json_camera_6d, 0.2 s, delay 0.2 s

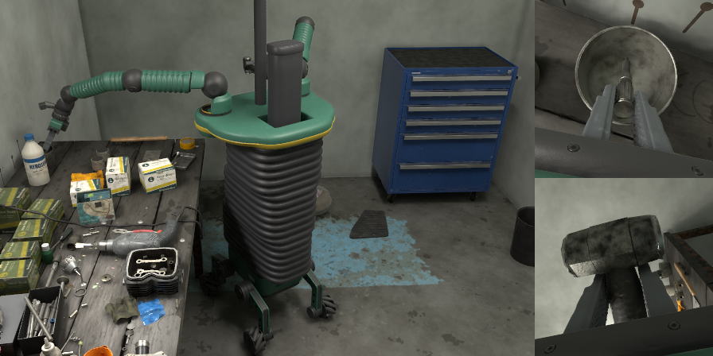R -99 -572 2669, -98 10 -17, 0 87 49, 33. L -947 -139 2221, -51 79 34, -17 -48 86, 20. Base. Camera 1048, 0 -87 -49
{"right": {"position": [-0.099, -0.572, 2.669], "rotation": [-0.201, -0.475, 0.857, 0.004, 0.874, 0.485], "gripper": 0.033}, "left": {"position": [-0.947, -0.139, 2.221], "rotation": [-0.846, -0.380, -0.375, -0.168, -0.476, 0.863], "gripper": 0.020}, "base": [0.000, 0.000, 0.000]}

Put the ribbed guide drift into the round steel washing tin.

{"right": {"position": [-0.099, -0.574, 2.667], "rotation": [-0.201, -0.477, 0.856, -0.001, 0.873, 0.487], "gripper": 0.001}, "left": {"position": [-0.947, -0.131, 2.225], "rotation": [-0.845, -0.382, -0.375, -0.168, -0.477, 0.863], "gripper": 0.000}, "base": [0.000, 0.000, 0.000]}
